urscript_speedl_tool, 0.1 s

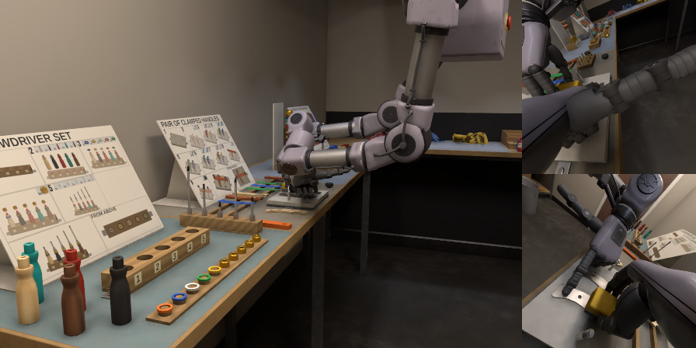R 109 300 1461, -1 100 0, -37 -1 -93, 33, tips 12 21 124, 22 69 125, 5 70 125, -12 43 56, -28 40 51. L 171 339 1345, 26 96 -8, 1 -9 -100, 77, tips 122 -1 32, 31 -147 92, 5 -41 64, -11 -38 59, -27 -36 55. Base. Camera 1196, 0 18 98, 100 0 0

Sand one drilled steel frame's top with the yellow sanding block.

speedl(in_tool([0.160, 0.006, 0.004, 0.00, 0.00, 0.00]), a=5) # right
rq_move(205) # right
set_thumb([0.000, 0.000, 0.000]) # right
set_index([0.000, 0.000, 0.000]) # right
set_middle([0.000, 0.000, 0.000]) # right
set_ring([0.000, 0.000, 0.000]) # right
set_little([0.000, 0.000, 0.000]) # right
speedl(in_tool([0.000, 0.000, 0.000, 0.00, 0.00, 0.00]), a=5) # left
rq_move(90) # left
set_thumb([0.000, 0.000, 0.000]) # left
set_index([0.000, 0.000, 0.000]) # left
set_middle([0.000, 0.000, 0.000]) # left
set_ring([0.000, 0.000, 0.000]) # left
set_little([0.000, 0.000, 0.000]) # left
set_base([0.000, 0.000, 0.00])
